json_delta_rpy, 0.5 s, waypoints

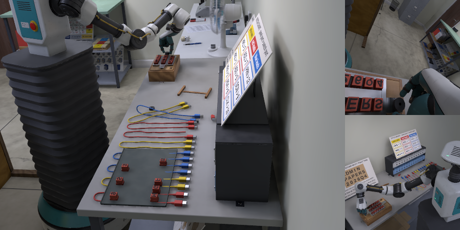R 523 -311 929, 0 1 -100, 8 100 1, 18, tips 15 24 124, 15 70 125, 6 43 74, -10 40 66, -21 39 59. Base. Camera -1095 -1350 1570, 74 47 -48, 51 -86 -7

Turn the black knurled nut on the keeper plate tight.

{"arm": {"position": {"x": 1.2, "y": -0.1, "z": -1.1}, "rotation": {"roll": 0.1, "pitch": 0.1, "yaw": -0.6}, "grip": 0.07, "thumb": {"thumb_x": 0.1, "thumb_y": 8.0, "thumb_z": 0.0}, "index": {"index_x": -0.4, "index_y": -6.0, "index_z": 0.1}, "middle": {"middle_x": -0.4, "middle_y": 0.2, "middle_z": -0.4}, "ring": {"ring_x": 0.0, "ring_y": 0.0, "ring_z": -0.3}, "little": {"little_x": 0.2, "little_y": 0.0, "little_z": 0.0}}, "base": {"forward": 0.1, "left": 0.0, "turn_left": 0.0}}
